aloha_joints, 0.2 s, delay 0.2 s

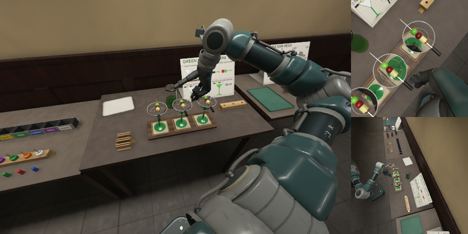R joints 11 95 10 116 101 -94 138, 427 -348 1124, 39 60 -70, -14 -71 -69, 96, tips 15 -12 123, 23 106 124, 6 106 126, -10 40 66, -21 39 59. Torso joints 696. Base. Head -38 46. Camera 115 -55 1419, 55 -42 -72, -61 -79 0
[0.199, 1.660, 0.177, 2.018, 1.754, -1.644, 2.416, 1.00, 0.015, -0.012, 0.123, 0.023, 0.106, 0.124, 0.006, 0.106, 0.126, -0.010, 0.040, 0.066, -0.021, 0.039, 0.059, 0.696, 0.000, 0.000, 0.000, -0.659, 0.799]

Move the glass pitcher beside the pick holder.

[0.468, 1.431, -0.011, 1.896, 1.438, -1.551, 2.157, 1.00, 0.015, -0.012, 0.123, 0.023, 0.106, 0.125, 0.006, 0.106, 0.126, -0.010, 0.041, 0.066, -0.021, 0.039, 0.059, 0.696, 0.000, 0.000, 0.000, -0.656, 0.799]
